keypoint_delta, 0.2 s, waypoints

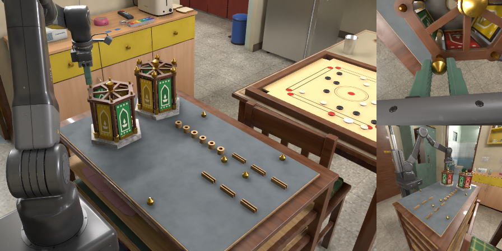R -355 601 1206, 0 100 0, 24 0 -97, 20. Base. Camera 830, 0 55 83, 100 0 0

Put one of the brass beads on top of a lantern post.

R501510501505500481496499520 B500500500
